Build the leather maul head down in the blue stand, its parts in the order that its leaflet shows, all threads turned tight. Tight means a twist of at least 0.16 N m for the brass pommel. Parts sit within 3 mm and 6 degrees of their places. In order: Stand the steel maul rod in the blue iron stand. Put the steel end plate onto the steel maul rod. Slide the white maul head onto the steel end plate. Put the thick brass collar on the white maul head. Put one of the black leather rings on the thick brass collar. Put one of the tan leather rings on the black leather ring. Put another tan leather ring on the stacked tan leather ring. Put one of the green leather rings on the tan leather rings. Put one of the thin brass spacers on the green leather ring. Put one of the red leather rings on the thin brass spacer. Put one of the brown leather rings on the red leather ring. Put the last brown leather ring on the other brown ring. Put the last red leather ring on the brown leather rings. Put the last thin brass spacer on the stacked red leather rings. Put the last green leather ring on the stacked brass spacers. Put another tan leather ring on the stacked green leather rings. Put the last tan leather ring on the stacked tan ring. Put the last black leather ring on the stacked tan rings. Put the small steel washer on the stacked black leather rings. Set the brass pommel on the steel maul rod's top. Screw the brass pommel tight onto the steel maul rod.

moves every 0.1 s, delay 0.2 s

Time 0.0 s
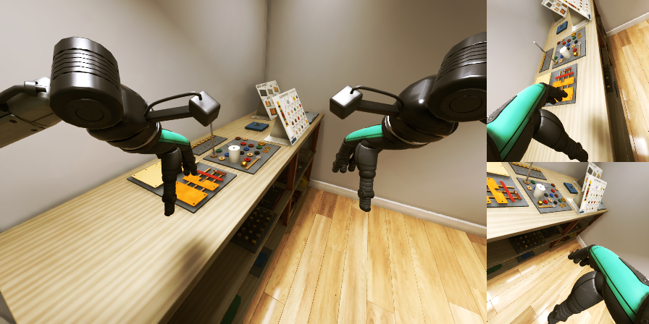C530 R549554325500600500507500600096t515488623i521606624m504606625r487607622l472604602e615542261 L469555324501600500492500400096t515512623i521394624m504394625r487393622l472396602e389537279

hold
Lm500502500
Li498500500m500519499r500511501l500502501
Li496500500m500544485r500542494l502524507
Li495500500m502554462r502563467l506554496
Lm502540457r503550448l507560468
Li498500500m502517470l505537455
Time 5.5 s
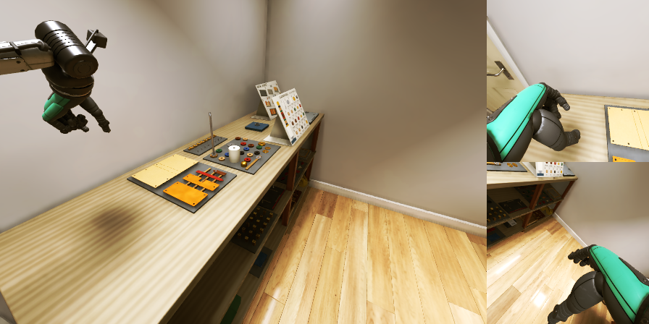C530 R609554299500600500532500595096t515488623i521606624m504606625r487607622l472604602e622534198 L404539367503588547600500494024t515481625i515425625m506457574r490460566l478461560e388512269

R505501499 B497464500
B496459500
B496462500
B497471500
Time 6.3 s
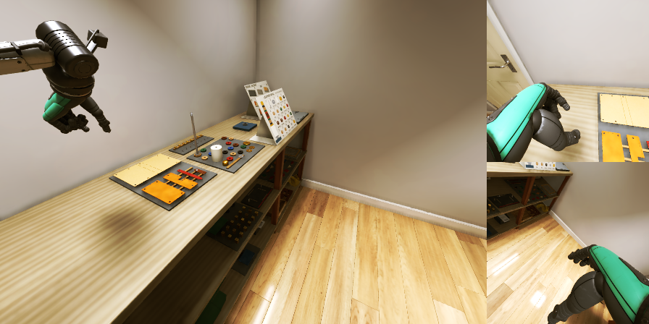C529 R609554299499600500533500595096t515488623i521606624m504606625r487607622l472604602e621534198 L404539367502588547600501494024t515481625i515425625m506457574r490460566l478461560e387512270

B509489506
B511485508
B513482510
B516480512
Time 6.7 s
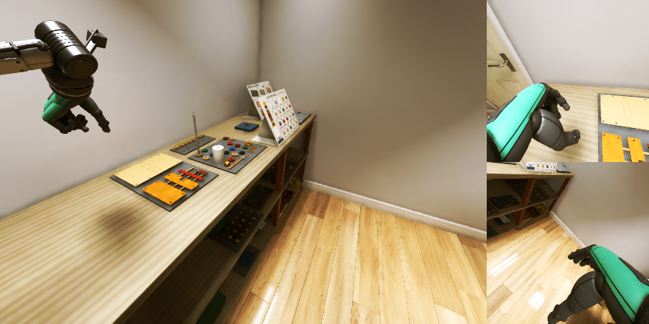C530 R609554300500600500532500595096t515488623i521606624m504606625r487607622l472604602e622534198 L404539367503588547600500494024t515481625i515425625m506457574r490460566l478461560e388512269

B520477515
B522475517
B524472518
B526468519
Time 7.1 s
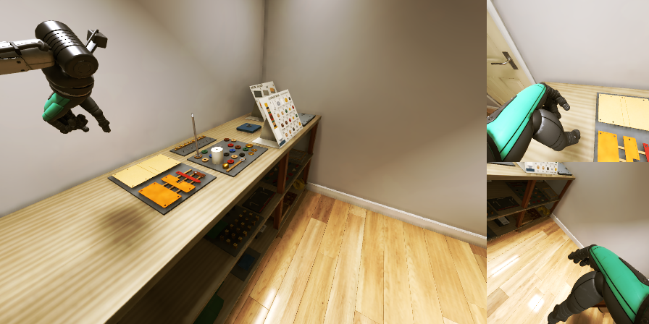C529 R609554300500600500532500595096t515488623i521606624m504606625r487607622l472604602e621534197 L404539367503588547600500494024t515481625i515425625m506457574r490460566l478461560e388512269

B529465521
B531463523
B534461525
B536459526
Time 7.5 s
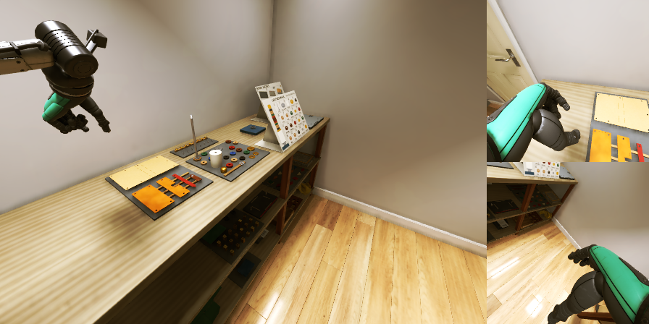C529 R609554300499600500533500595096t515488623i521606624m504606625r487607622l472604602e622534199 L404539367503588547600500494024t515481625i515425625m506457574r490460566l478461560e388512270

L500500501 B537456527
B539454528
B541452530
B543451531
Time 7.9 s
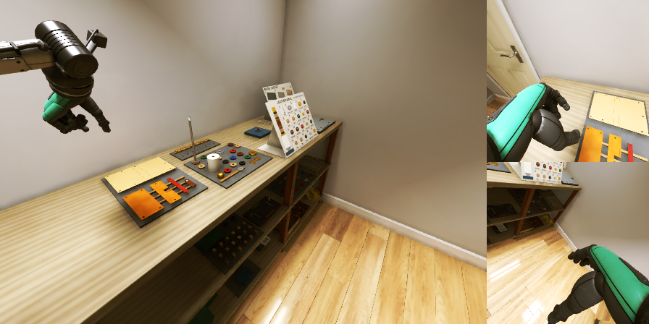C530 R609554299500600500532500595096t515488623i521606624m504606625r487607622l472604602e622534198 L404539367503588547600500494024t515481625i515425625m506457574r490460566l478461560e388512269

B544449532
B545448533
B546447534
B547446535
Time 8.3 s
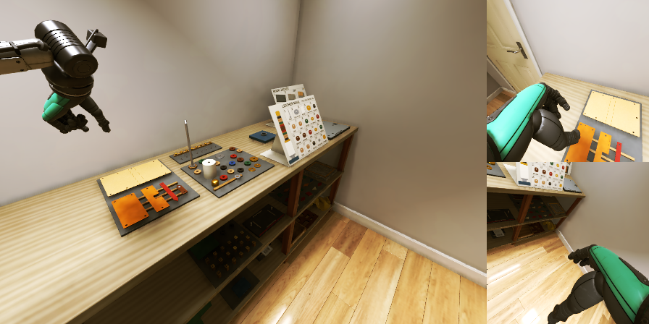C530 R609554299500600500532500595096t515488623i521606624m504606625r487607622l472604602e619534195 L404539367503588547600500494024t515481625i515425625m506457574r490460566l478461560e386512269

B548444535
B549443535
B549443536
B550443536
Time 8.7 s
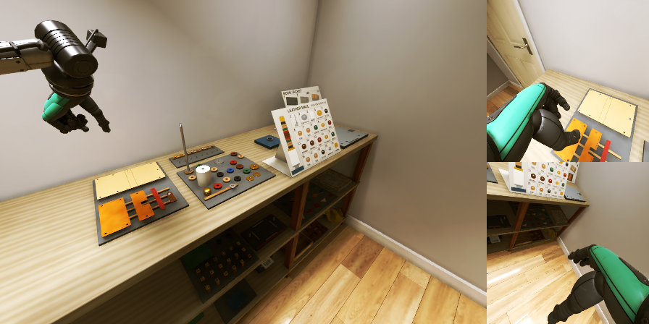C530 R609554299500600500533500595096t515488623i521606624m504606625r487607622l472604602e622534198 L404539367503588547600500494024t515481625i515425625m506457574r490460566l478461560e388512269

B550443536
B550443536
B549443536
B549443536
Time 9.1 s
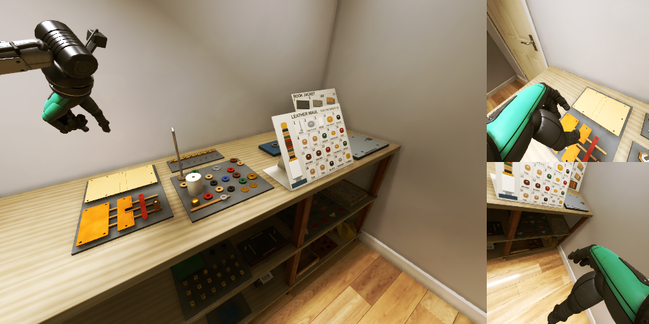C530 R609554299499600500532500595096t515488623i521606624m504606625r487607622l472604602e622534198 L404539367503588547600500494024t515481625i515425625m506457574r490460566l478461560e388512269

B549444536
B548445535
B547445534
B546446533
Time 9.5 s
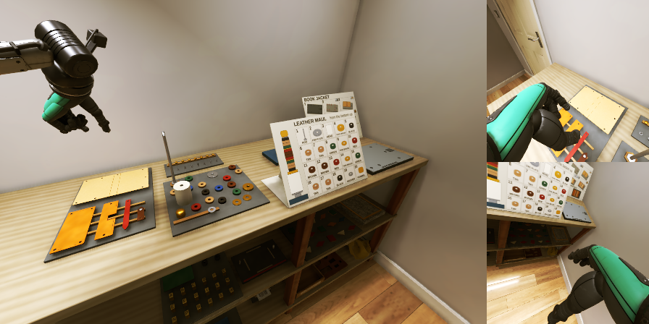C530 R609554299499600500533500595096t515488623i521606624m504606625r487607622l472604602e618534195 L404539367502588547600500494024t515481625i515425625m506457574r490460566l478461560e385512269

B546448533
B544449532
B542451531
B541452530
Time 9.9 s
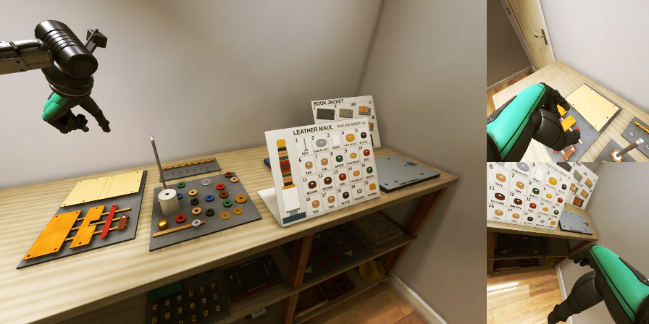C530 R609554299499600500533500595096t515488623i521606624m504606625r487607622l472604602e622534198 L404539367502588547600500494024t515481625i515425625m506457574r490460566l478461560e388512269

B539454529
B537456527
B535459526
B534461525
